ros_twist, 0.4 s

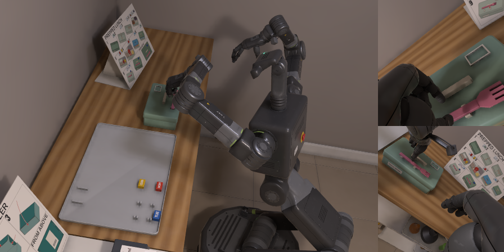R 311 -274 282, 0 -1 -100, 94 34 0, 96, tips 15 -12 123, 21 106 124, 4 106 125, -13 107 122, -28 104 102. L 554 -46 121, 3 -1 -100, -93 -36 -2, 10, tips 15 -30 124, 15 -65 125, 7 -43 69, -10 -40 63, -22 -40 56. Base. Camera -129 1528 1321, 27 -73 -62, -89 -44 12

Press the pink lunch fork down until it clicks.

right_twist: {linear: {x: 0.000, y: 0.000, z: 0.000}, angular: {x: 0.00, y: 0.00, z: 0.00}}
right_gripper: {position: 0.096}
right_thumb: {thumb_x: 0.000, thumb_y: 0.000, thumb_z: 0.000}
right_index: {index_x: 0.000, index_y: 0.000, index_z: 0.000}
right_middle: {middle_x: 0.000, middle_y: 0.000, middle_z: 0.000}
right_ring: {ring_x: 0.000, ring_y: 0.000, ring_z: 0.000}
right_little: {little_x: 0.000, little_y: 0.000, little_z: 0.000}
left_twist: {linear: {x: 0.015, y: 0.026, z: -0.002}, angular: {x: 0.17, y: -0.28, z: 0.00}}
left_gripper: {position: 0.010}
left_thumb: {thumb_x: 0.000, thumb_y: 0.000, thumb_z: 0.000}
left_index: {index_x: 0.000, index_y: 0.000, index_z: 0.000}
left_middle: {middle_x: -0.002, middle_y: 0.002, middle_z: 0.010}
left_ring: {ring_x: 0.000, ring_y: 0.001, ring_z: 0.004}
left_little: {little_x: 0.001, little_y: 0.001, little_z: 0.004}
cmd_vel: {linear: {x: 0.000, y: 0.000}, angular: {z: 0.000}}
